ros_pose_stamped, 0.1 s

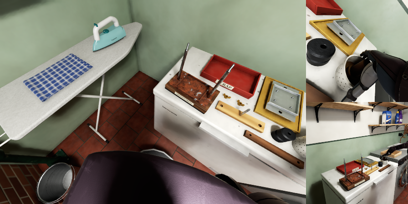R 358 -619 52, 0 0 -100, 93 -36 0, 81, tips 13 -27 93, 18 105 94, 3 106 95, -10 106 92, -25 102 74. Base. Head 15 60. Camera 114 14 552, 47 13 -87, 27 -96 0
pose: {position: {x: 0.3577, y: -0.6189, z: 0.0519}, orientation: {x: -0.824, y: -0.567, z: -0.003, w: 0.001}}
gripper: {position: 0.0806}
thumb: {thumb_x: 0.0126, thumb_y: -0.0268, thumb_z: 0.0932}
index: {index_x: 0.0179, index_y: 0.1049, index_z: 0.0942}
middle: {middle_x: 0.0033, middle_y: 0.1056, middle_z: 0.0952}
ring: {ring_x: -0.0104, ring_y: 0.1061, ring_z: 0.0920}
little: {little_x: -0.0248, little_y: 0.1019, little_z: 0.0738}
base: {forward: 0.0000, left: 0.0000, turn_left: 0.000}
head: {pan: 0.269, tilt: 1.056}

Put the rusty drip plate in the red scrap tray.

pose: {position: {x: 0.3573, y: -0.6186, z: 0.0740}, orientation: {x: -0.824, y: -0.567, z: -0.003, w: 0.001}}
thumb: {thumb_x: 0.0126, thumb_y: -0.0238, thumb_z: 0.0962}
index: {index_x: 0.0179, index_y: 0.0979, index_z: 0.0992}
middle: {middle_x: 0.0033, middle_y: 0.0996, middle_z: 0.1002}
ring: {ring_x: -0.0104, ring_y: 0.1001, ring_z: 0.0959}
little: {little_x: -0.0238, little_y: 0.0959, little_z: 0.0798}
base: {forward: -0.0001, left: 0.0000, turn_left: 0.000}
